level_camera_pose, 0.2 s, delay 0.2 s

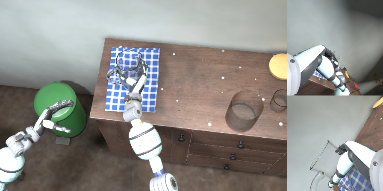R -144 1516 766, -54 8 84, 84 5 54, 96, tips 5 -11 122, 22 105 124, 3 104 125, -13 109 120. L -360 1401 502, 100 4 4, 4 -4 -100, 96, tips 15 12 123, 21 -106 124, 4 -106 125, -13 -107 122. Camera 2473, -5 92 38, 100 5 0
R464879442446508584584505554096t500500500i500500500m500500500r500500500 L410850376600504504504496400096t500500500i500500500m500500500r500500500

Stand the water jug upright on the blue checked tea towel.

R464881442446508584584506553086t507540504i499478505m501484500r500497501 L410850375600504504504496400096
